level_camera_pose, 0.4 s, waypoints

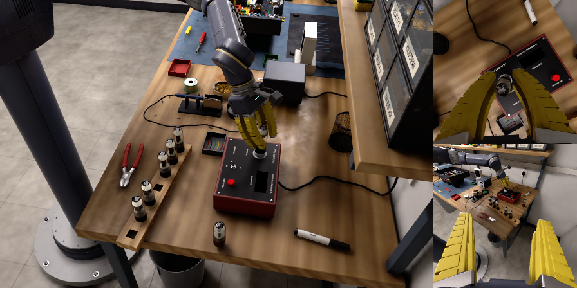R -483 453 418, 85 36 38, 37 11 -92, 110. L 126 681 675, 36 89 -27, -60 0 -80, 31. Camera 1609, 0 72 70, 100 0 0
R379613355585536538537511408110 L531670419536589473440500420031

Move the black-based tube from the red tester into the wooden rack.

L531670419536589473440500420000
